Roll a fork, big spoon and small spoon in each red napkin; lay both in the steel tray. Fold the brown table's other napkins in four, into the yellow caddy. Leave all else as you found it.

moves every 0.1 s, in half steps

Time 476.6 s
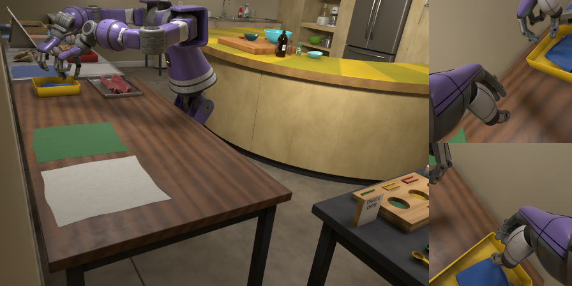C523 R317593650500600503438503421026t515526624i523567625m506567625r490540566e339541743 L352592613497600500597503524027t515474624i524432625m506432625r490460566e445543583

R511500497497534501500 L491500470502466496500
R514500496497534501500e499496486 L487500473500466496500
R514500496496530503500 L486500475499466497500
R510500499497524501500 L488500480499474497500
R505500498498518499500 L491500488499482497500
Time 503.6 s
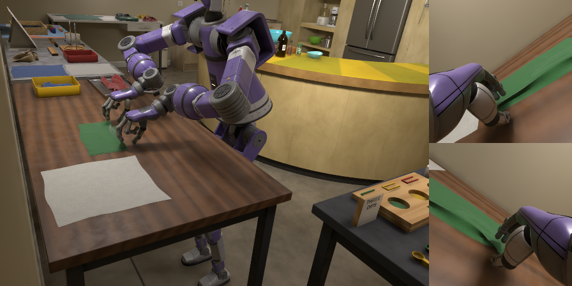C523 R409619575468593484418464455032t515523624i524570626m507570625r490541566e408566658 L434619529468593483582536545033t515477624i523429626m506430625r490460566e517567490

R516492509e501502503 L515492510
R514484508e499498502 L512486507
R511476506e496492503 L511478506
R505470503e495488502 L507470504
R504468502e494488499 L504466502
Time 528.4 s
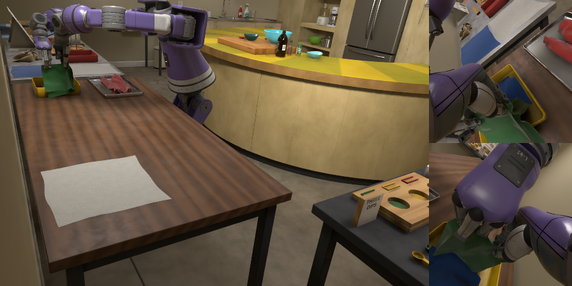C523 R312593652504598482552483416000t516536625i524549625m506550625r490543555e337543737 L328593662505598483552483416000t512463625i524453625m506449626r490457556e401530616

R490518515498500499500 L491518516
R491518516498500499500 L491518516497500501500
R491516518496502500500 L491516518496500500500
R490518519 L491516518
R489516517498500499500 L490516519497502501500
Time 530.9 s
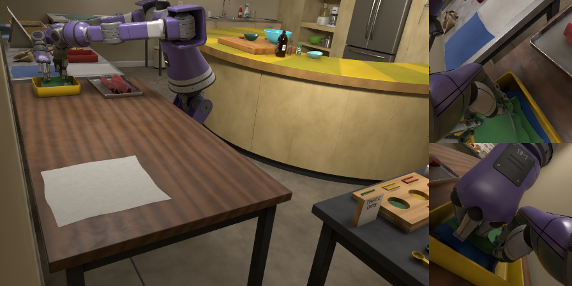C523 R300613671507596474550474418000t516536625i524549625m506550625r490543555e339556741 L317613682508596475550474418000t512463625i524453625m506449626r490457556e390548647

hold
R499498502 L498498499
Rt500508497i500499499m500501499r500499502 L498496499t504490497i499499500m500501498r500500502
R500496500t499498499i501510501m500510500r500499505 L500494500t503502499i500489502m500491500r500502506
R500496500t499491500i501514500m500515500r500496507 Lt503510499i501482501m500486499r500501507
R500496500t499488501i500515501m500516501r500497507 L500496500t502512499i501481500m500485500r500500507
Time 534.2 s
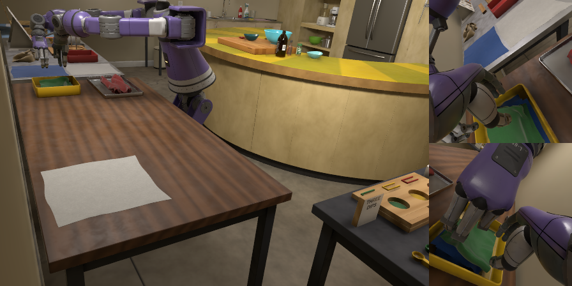C523 R298595674502599485544486411041t515519624i524575625m506575626r490540566e338544748 L319595681504599485559486420041t515481624i524425625m506425625r490460566e393540632

R515480476504524500500 L537484440506474501500e538478412
R517486473505526498500 L540488433506474501500e545480413
R517490473504526500500 L542492430505474503500
R518492471503528499500 L543494423504472502500
R518492471503528499500 L543494423504474500500
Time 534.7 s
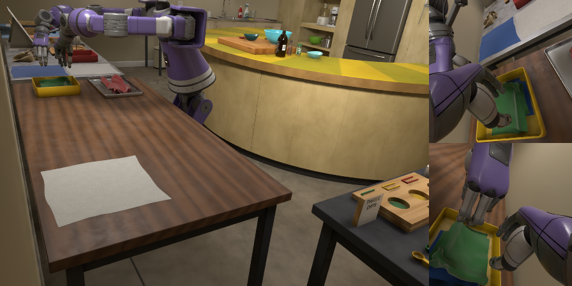C523 R301592668499599489524490403042t515518624i524575625m506575626r490540566e338540753 L329592665504599490575491435042t515482624i524425625m506424625r490460566e406535609

R518494471505526498500 L542494427504474500500
R515494472504526500500e499474497 L541496429504474500500e557488444
R516498475503526499500e498474495 L539498432504474502500
R514498478503526499500 L534498441504474502500
R513500480504530497500 L529498445502470501500
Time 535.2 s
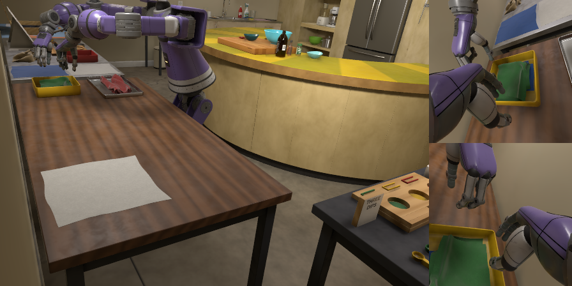C523 R306590660498600494497494400042t515518624i524575625m506575626r490540566e338534752 L340590645504600496590495457042t515482624i524425625m506424625r490460566e422533594

R512500482504532497500 L526502448502466501500
R512500482503534499500 L523500449502464501500
R514500483501534498500 L519500451502466501500
R515500485501534498500 L515500451499466502500
R514500487501534498500e501470485 L513502450499464502500
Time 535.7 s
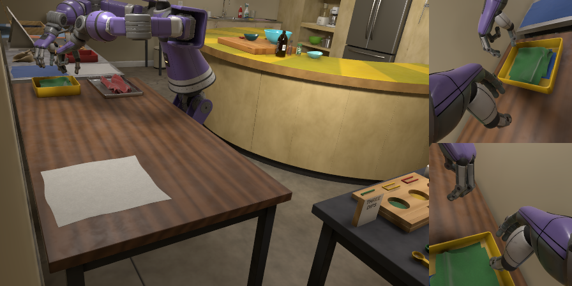C523 R310591656498600497466497406042t515518624i524575625m506575626r490540566e338528750 L346590631503600498599497488042t515482624i524425625m506424625r490460566e432533588

R514500487501534498500 L510500451499464502500e521494491
R516500488501534498500 L508502452499466502500e514494494
R516500488501536498500 L502500454501466503500e512496495
R515504490501536498500 L501504453502464501500
R512500491501534498500 L498500453499464502500
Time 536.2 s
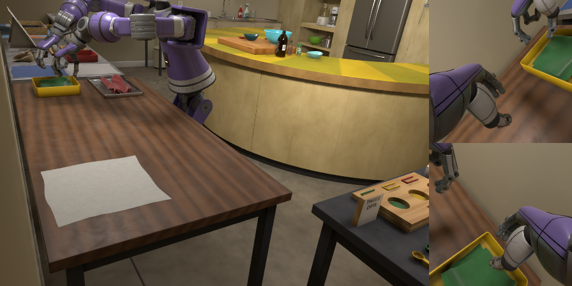C523 R314591653499600498438498422042t515518624i524575625m506575626r490540566e339523745 L348591618502600500598498522042t515482624i524425625m506424625r490460566e436532586

R515502492501534498500 L496502457499464502500
R514504494501534498500 L492502460499466502500
R514502494503532499500 L490504463499468502500
R509502496503526499500 L492504473501474503500
R506502497500518500500 L495502484500482500500
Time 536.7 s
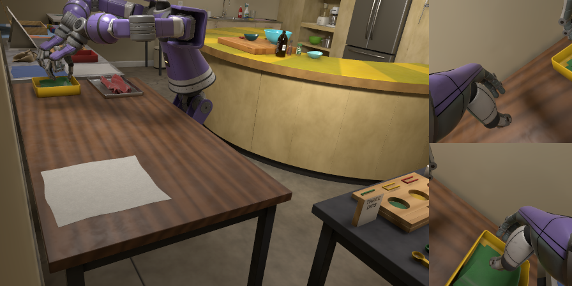C523 R317591651500600500418500443042t515518624i524575625m506575626r490540566e338522738 L346592608500600500586500550042t515482624i524425625m506424625r490460566e435533586

L498502492500490500500
hold
L500500500
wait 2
B500501500
B500503500
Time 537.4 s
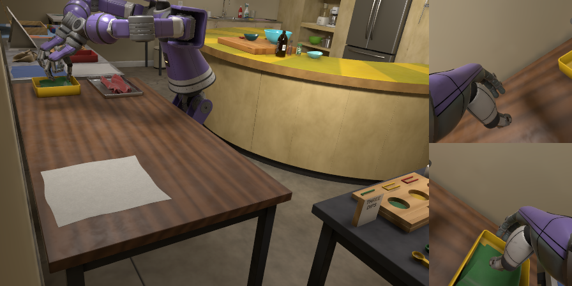C523 R317592651500600500416499446042t515518624i524575625m506575626r490540566e338522737 L346592606500600500584500554042t515482624i524425625m506424625r490460566e435534586

B500506500
B500508500
B500510500
B500512500
B500514500
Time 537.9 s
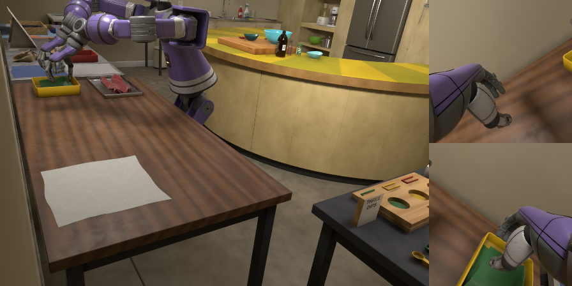C523 R320592647500600500416500446042t515518624i524575625m506575626r490540566e341522733 L348592603500600500584500554042t515482624i524425625m506424625r490460566e437534582

B500516500
B500518500
B500520499
B500522499
B500524500
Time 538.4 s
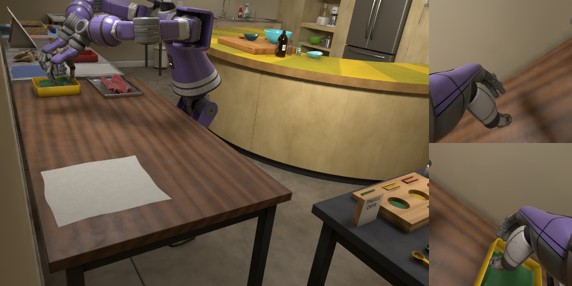C523 R325592639500600500416500446042t515518624i524575625m506575626r490540566e346522725 L354592594500600500584500554042t515482624i524425625m506424625r490460566e442534574

B500526500
B500528500
B500530500
B500531500
B501532499
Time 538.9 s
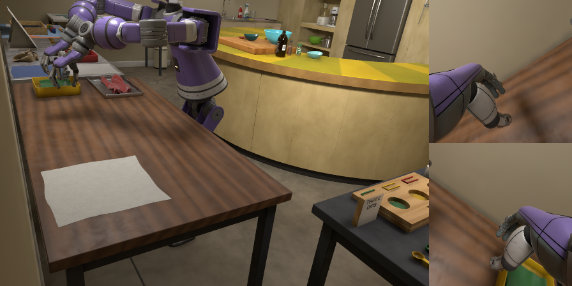C523 R334592626500600500416500446042t515518624i524575625m506575626r490540566e355522712 L362592581500600500584500554042t515482624i524425625m506424625r490460566e451534561

B501533499
B500534500
B500536500
B500537499
B500538499
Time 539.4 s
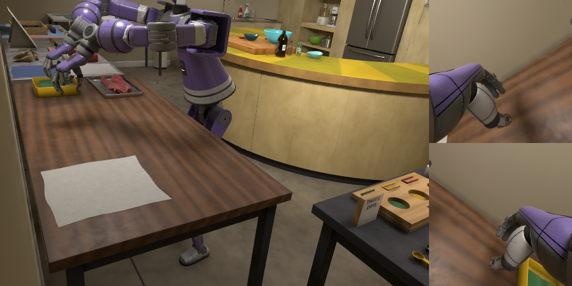C523 R343591610500600500416499446042t515518624i524575625m506575626r490540566e365522696 L372592565500600500584500554042t515482624i524425625m506424625r490460566e460534545

B500538500
B500539500
B500539500
B500541499
B500540499
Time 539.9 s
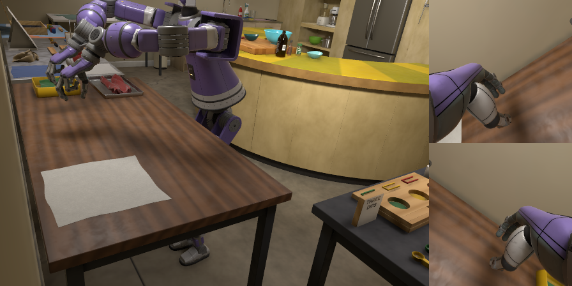C523 R355592592500600500416499446042t515518624i524575625m506575626r490540566e376522679 L383592548500600500584500554042t515482624i524425625m506424625r490460566e471534527

B500541500
B500540500
B500540499
B501540499
B501539500
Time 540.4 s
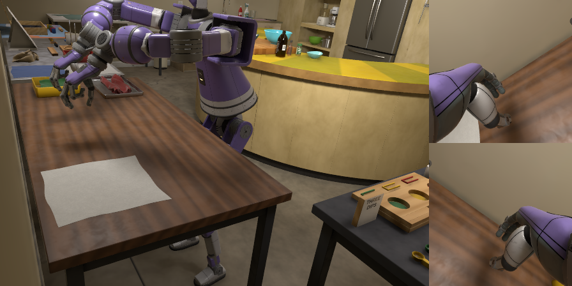C523 R366591573500600500415499447042t515518624i524575625m506575626r490540566e388522660 L394592529500600500585500553042t515482624i524425625m506424625r490460566e483534508

B500540500
B500539500
R502500501 B500538499
B500538499
B500536500
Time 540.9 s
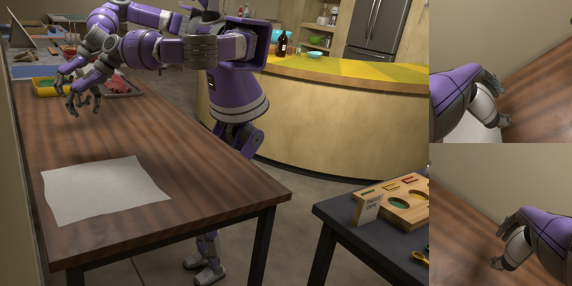C523 R377592556500600500415499447042t515518624i524575625m506575626r490540566e399522642 L405592511500600500585500553042t515482624i524425625m506424625r490460566e494534490

B500535500
B500535500
B500533499
B500532500
B500531500
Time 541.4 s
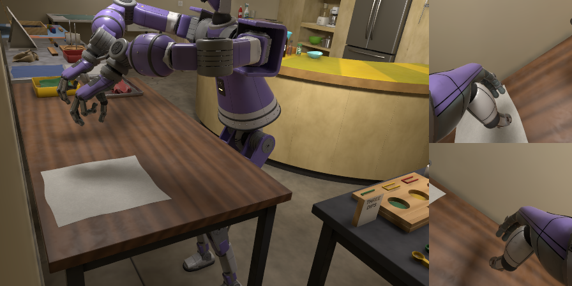C523 R387592540500600500415500447042t515518624i524575625m506575626r490540566e409522627 L415592496500600500585500553042t515482624i524425625m506424625r490460566e504534474

B500529500
B500528499
B500526499
B500524500
B501522500
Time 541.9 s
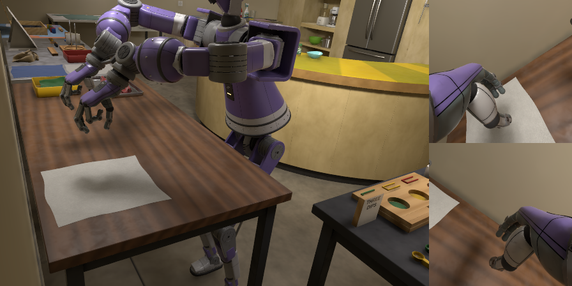C523 R395592528500600500415500447042t515518624i524575625m506575626r490540566e417522614 L423592483500600500585500553042t515482624i524425625m506424625r490460566e511534462

B501521500
B500518500
B500516500
B500515500
B500512500
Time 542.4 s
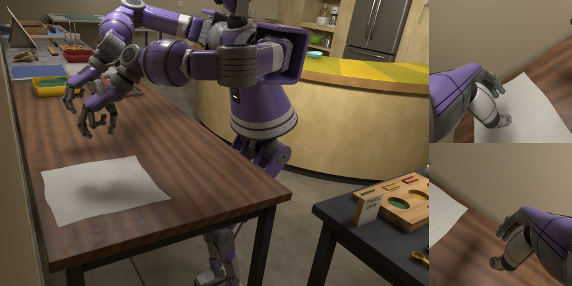C523 R400592519500600500415499447042t515518624i524575625m506575626r490540566e422522606 L428592475500600500585500553042t515482624i524425625m506424625r490460566e516534454

B500510500
B500508499
B500506499
hold
hold
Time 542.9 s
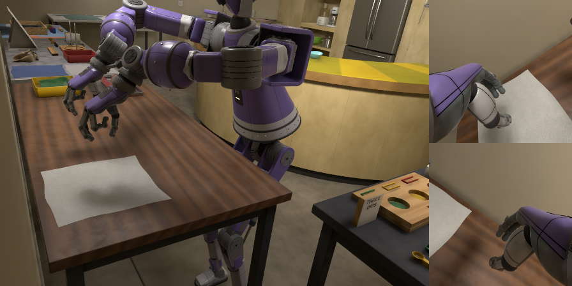C523 R402592516500600500415499447042t515518624i524575625m506575626r490540566e424522603 L430592472500600500585500553042t515482624i524425625m506424625r490460566e518534450

B500501501
hold
B500502500
B500504499
B500505500
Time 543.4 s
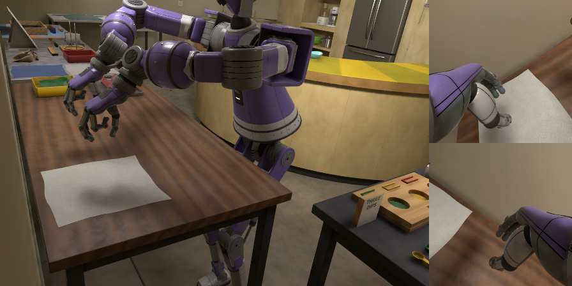C523 R402592516500600500415499447042t515518624i524575625m506575626r490540566e424522602 L430592471500600500585500553042t515482624i524425625m506424625r490460566e518534450

B500505500
B500506500
B500507500
B500507500
B500508500
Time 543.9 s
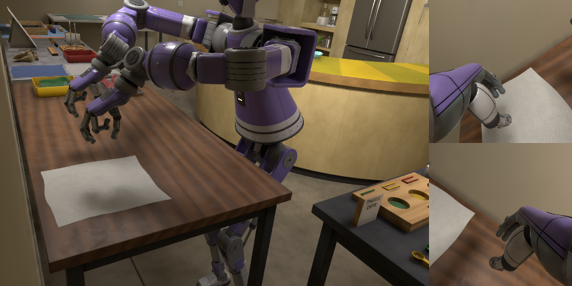C523 R404592513500600500415500447042t515518624i524575625m506575626r490540566e426522599 L432592468500600500585500553042t515482624i524425625m506424625r490460566e520534447

B500509500
B500509500
B500509500
B500510500
B500511500
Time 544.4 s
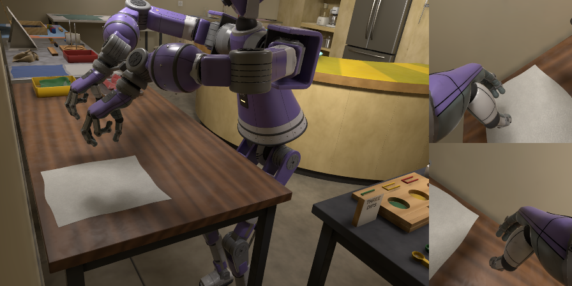C523 R407592508500600500415500447042t515518624i524575625m506575626r490540566e429522595 L434592464500600500585500553042t515482624i524425625m506424625r490460566e523534442

B500511500
B500511500
B500511499
B500511499
B500510500
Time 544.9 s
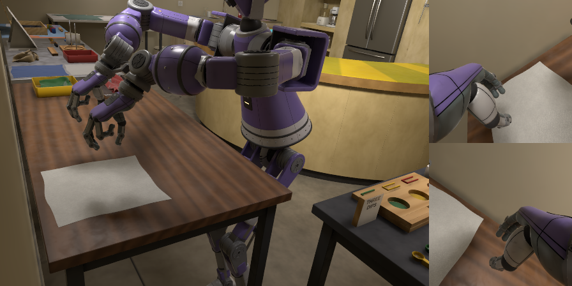C523 R410592504500600500415500447042t515518624i524575625m506575626r490540566e432522590 L437592459500600500585500553042t515482624i524425625m506424625r490460566e526534437

B500510500
B500510500
B500510500
B500510500
B500509500
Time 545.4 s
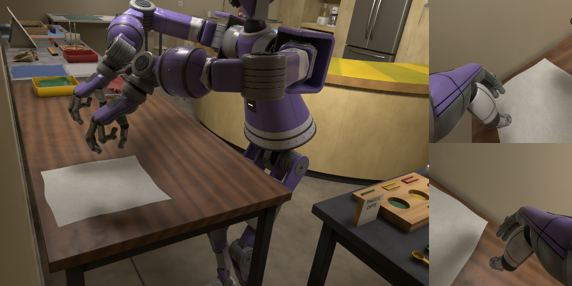C523 R413592499500600500415500447042t515518624i524575625m506575626r490540566e435522585 L440592454500600500585500553042t515482624i524425625m506424625r490460566e529534433

B500508500
B500508500
B500507500
B500506500
B500505500
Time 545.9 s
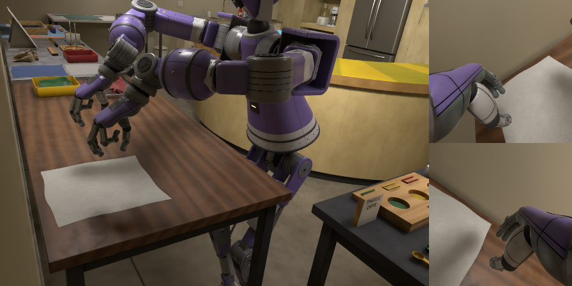C523 R415592495500600500415499447042t515518624i524575625m506575626r490540566e437522582 L443592451500600500585500553042t515482624i524425625m506424625r490460566e531534429

B500505500
B500504500
B500503500
hold
B500501500
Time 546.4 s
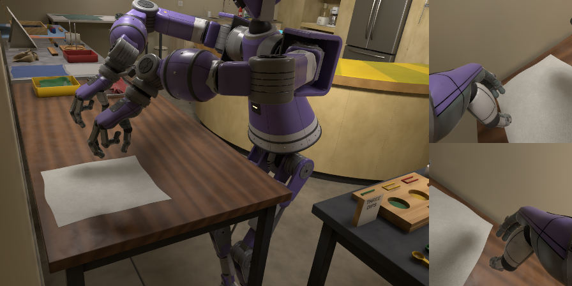C523 R416592494500600500415500447042t515518624i524575625m506575626r490540566e438522580 L443592449500600500585500553042t515482624i524425625m506424625r490460566e532534428

hold
hold
hold
hold
hold
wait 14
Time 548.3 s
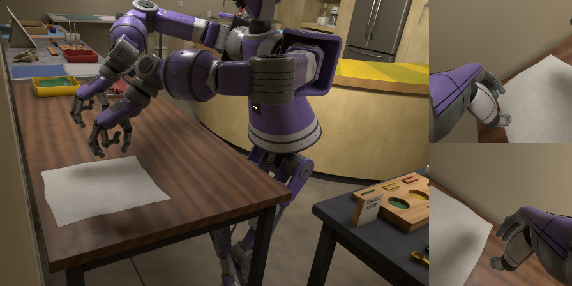C523 R416592494500600500415500447042t515518624i524575625m506575626r490540566e438522580 L443592449500600500585500553042t515482624i524425625m506424625r490460566e532534428

R499512493t500497500i500502500m500503500 L502512492t500503500i500497500m500497500
R501526485t500496500i500504500m500504500 L504526484t500504500i500496500m500496500
R502540479 L505540478
R502544476 L506546476500498500500
R502550476500498500500 L505550478
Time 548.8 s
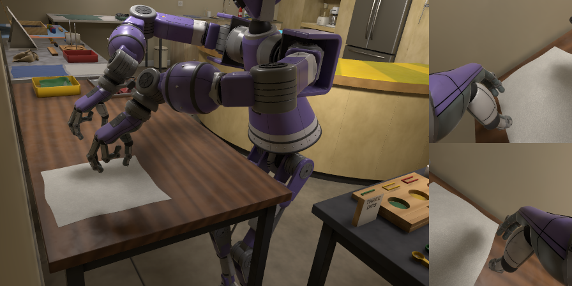C523 R416601489500600500415500447049t515515624i524579625m507579626r490540566e437527575 L445601444500600500585500553050t515485624i524421625m507420625r490460566e534538427

R502550479e500526470 L504550480
R502552483e501524473 L502552483
R500552487500500500500 L503554486
R501554489 L501552489e499520502
R502550492 L500548491
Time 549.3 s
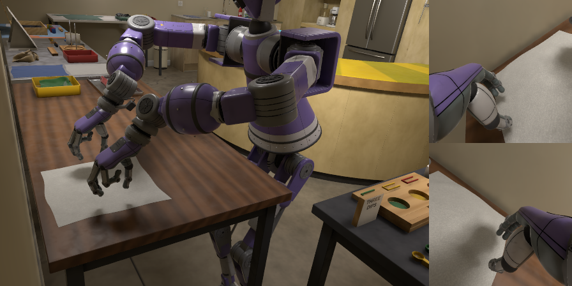C523 R417615485500600500416500446050t515515624i524579625m507579626r490540566e437535568 L445615440500600500585500553050t515485624i524421625m507420625r490460566e534544427

R500540496 L500540496
R500526496 L499526497
R501512498 L501512498
hold
L500500500
hold
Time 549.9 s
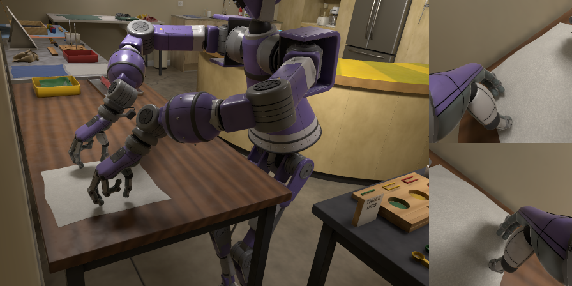C523 R417620484500600500416500446050t515515624i524579625m507579626r490540566e438539566 L445620440500600500585500553050t515485624i524421625m507420625r490460566e534547427

R500502500
R500504500 L500504500
R500508500 L500508500
R500510500 L500510500
R500508500 L500508500
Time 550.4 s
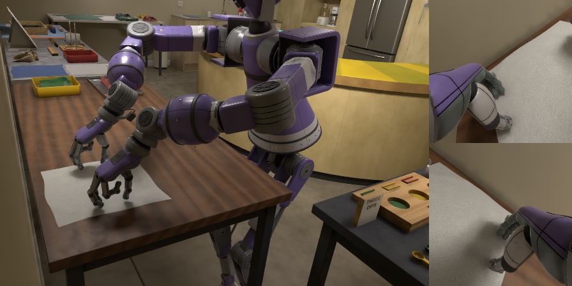C523 R417621484500600500416500446050t515515624i524579625m507579626r490540566e438540566 L445621440500600500585500553050t515485624i524421625m507420625r490460566e534548428

R500504500
R500502500 L500502500
hold
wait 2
R500502500 L500502500
R500506500 L500506500
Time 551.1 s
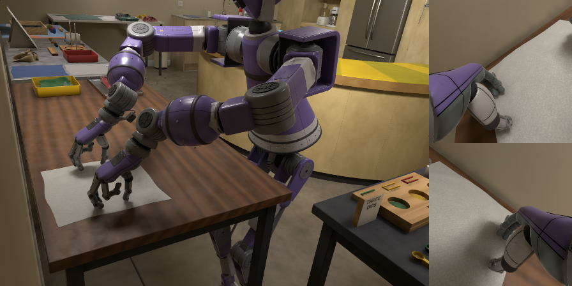C523 R417622484500600500416500446050t515515624i524579625m507579626r490540566e438540566 L445622440500600500585500553050t515485624i524421625m507420625r490460566e534549428

R500508500 L500508500
R500508500 L500508500
Rm500501500 L500510500
R500508500 L500512500
R500510500 Li499500500
Rt501500500 L500510500m500500501
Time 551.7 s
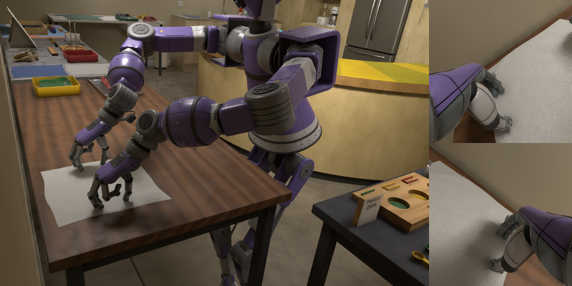C523 R417622484500600500416500446050t514514624i524579625m506579625r490540566e438541566 L445623440500600500585500553050t514486624i523421625m506421625r490460566e533550428

Lt501500501
hold
Lt502500501
Lt502500500
Rm500502501 Li501500500
Lt502500500m500499501
R499508502t501503501i500497501m500498501 Lt502497500i500502500m500502500
Rt501505500i500495500m500496500 Lt501495500i500505500m500505500
Rm500495500
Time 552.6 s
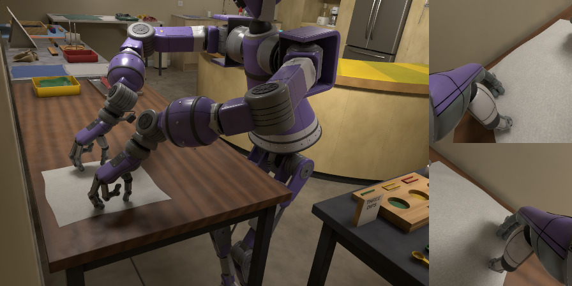C523 R417622484500600500416500446046t515516624i524576625m506576625r490540566e438541566 L445623440500600500585500553047t514486624i524424625m506424625r490460566e533550428

Rt500505500i500494500m500495500 L503508499t501495500i500505500m500505500
R500508500t500505500i500495500m500495500 Lt501495500i500505500m500505500
Ri500495500m500495500 Lt501495500m500505500
Rt500505500i500494500m500495500 Lt501495500i500504500m500505500
Ri500495500m500495500 L500510500t501494500i500504500m500505500
